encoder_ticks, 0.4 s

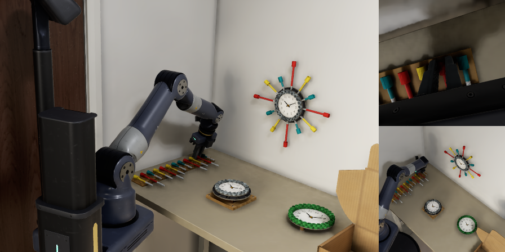R joints 11 59 56 23 63 -89, 668 -40 822, 13 33 -94, 92 -38 0, 14. Torso joints 432. Camera -1163 -767 1607, 88 37 -31, 40 -92 4
2175,2720,2685,2310,2763,1035,14,432

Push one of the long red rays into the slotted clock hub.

2176,2706,2683,2307,2778,1042,9,432
